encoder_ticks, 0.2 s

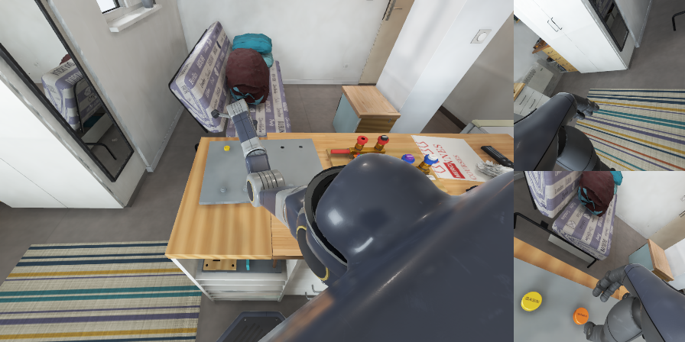R joints 23 55 7 43 -24 -65 31, 637 -524 979, 0 0 -100, 57 -82 0, 38, tips 15 20 124, 24 73 125, 6 73 125, -10 40 66, -22 39 59. L joints 89 54 -77 120 50 -82 18, 422 330 1065, 0 0 -100, -100 0 0, 96, tips 15 12 123, 21 -106 124, 4 -106 125, -13 -107 122, -28 -104 102. Torso joints 690. Base. Head -45 48. Camera 90 -55 1549, 47 -47 -74, -71 -71 0
2310,2679,2124,2539,1780,1303,2395,38,15,20,124,24,73,125,6,73,125,-10,40,66,-22,39,59,3064,2660,1171,3413,2618,1120,2249,96,15,12,123,21,-106,124,4,-106,125,-13,-107,122,-28,-104,102,690,0,0,2048,1537,2594

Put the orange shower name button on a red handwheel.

2313,2666,2123,2519,1779,1334,2403,38,15,20,124,24,73,125,6,73,125,-10,40,66,-21,39,59,3064,2660,1171,3413,2618,1120,2249,96,15,12,123,21,-106,124,4,-106,125,-13,-107,122,-28,-104,102,690,0,0,2048,1538,2593
